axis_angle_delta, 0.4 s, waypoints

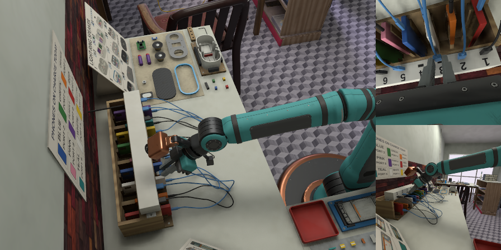R 776 -214 994, 70 -13 -70, 18 98 0, 15. Camera 889 310 1964, -21 -55 -81, -92 39 -3

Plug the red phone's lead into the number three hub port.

position: 0.5 0.1 0.1; rotation: -0.71 -0.70 0.01 0.5; gripper: 0.0
